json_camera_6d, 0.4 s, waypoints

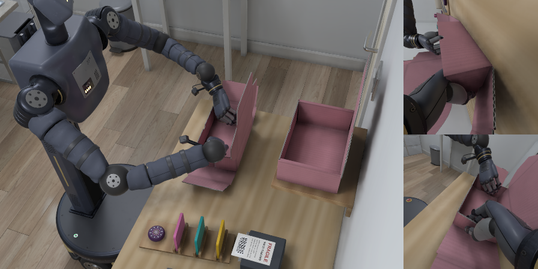R 18 84 1633, -20 58 79, 32 -72 61, 0, tips 16 37 124, 25 51 125, 4 51 125, -13 50 121, -28 49 110. L 137 -52 1768, 79 50 35, 22 -77 60, 0, tips 12 -41 124, 21 -54 125, 4 -54 125, -13 -54 121, -28 -53 109. Base. Camera 1313, -6 -67 -74
{"right": {"position": [0.018, 0.084, 1.633], "rotation": [-0.928, -0.370, 0.044, 0.317, -0.723, 0.614], "gripper": 0.000, "thumb": [0.016, 0.037, 0.124], "index": [0.025, 0.051, 0.125], "middle": [0.004, 0.051, 0.125], "ring": [-0.013, 0.050, 0.121], "little": [-0.028, 0.049, 0.110]}, "left": {"position": [0.137, -0.052, 1.768], "rotation": [-0.572, 0.396, 0.718, 0.220, -0.769, 0.600], "gripper": 0.000, "thumb": [0.012, -0.041, 0.124], "index": [0.021, -0.054, 0.125], "middle": [0.004, -0.054, 0.125], "ring": [-0.013, -0.054, 0.121], "little": [-0.028, -0.053, 0.109]}, "base": [0.000, 0.000, 0.000]}

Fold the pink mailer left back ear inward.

{"right": {"position": [0.019, 0.088, 1.637], "rotation": [-0.927, -0.374, 0.043, 0.318, -0.717, 0.620], "gripper": 0.016, "thumb": [0.016, 0.027, 0.124], "index": [0.026, 0.064, 0.125], "middle": [0.004, 0.064, 0.125], "ring": [-0.013, 0.062, 0.121], "little": [-0.029, 0.065, 0.111]}, "left": {"position": [0.141, -0.043, 1.782], "rotation": [-0.565, 0.400, 0.721, 0.220, -0.770, 0.599], "gripper": 0.000, "thumb": [0.016, -0.056, 0.118], "index": [0.021, -0.047, 0.123], "middle": [0.004, -0.050, 0.123], "ring": [-0.012, -0.053, 0.121], "little": [-0.028, -0.051, 0.109]}, "base": [0.000, 0.000, 0.000]}
